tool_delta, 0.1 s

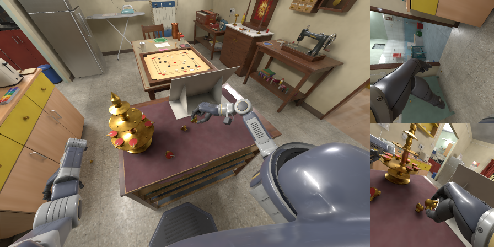R 57 490 437, -48 88 4, -76 -44 48, 12, tips 15 28 124, 15 65 125, 7 45 62, -10 43 56, -22 41 51. L -576 676 136, 21 77 -61, 94 0 34, 96, tips 15 12 123, 21 -106 124, 4 -106 125, -13 -107 122, -28 -104 102. Base. Head -20 50. Camera 1438, 0 77 64, 100 0 0

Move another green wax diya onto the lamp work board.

R479460514499499506488t501513496i502488496m500500500r500500500l501499500 L500500500 B500500500 E500500
